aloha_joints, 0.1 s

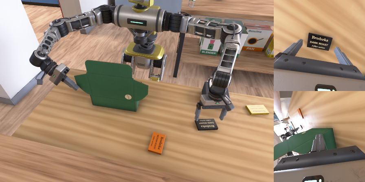R joints 84 43 -87 64 -45 72 -168, 555 -170 138, 0 76 -65, 0 -65 -76, 0. L joints 105 69 -120 82 -86 68 -149, 476 475 58, 13 5 -99, 34 -94 0, 108. Torso joints 359. Base. Camera 1070 308 711, -69 -22 -68, -31 95 0
[1.841, 1.209, -2.099, 1.428, -1.508, 1.191, -2.593, 0.98, 1.463, 0.757, -1.513, 1.119, -0.789, 1.264, -2.937, 0.00, 0.359, 0.000, 0.000, 0.000]

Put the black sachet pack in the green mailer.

[1.798, 1.195, -2.103, 1.409, -1.508, 1.149, -2.586, 0.98, 1.463, 0.755, -1.514, 1.116, -0.789, 1.264, -2.937, 0.00, 0.359, 0.000, 0.000, 0.000]
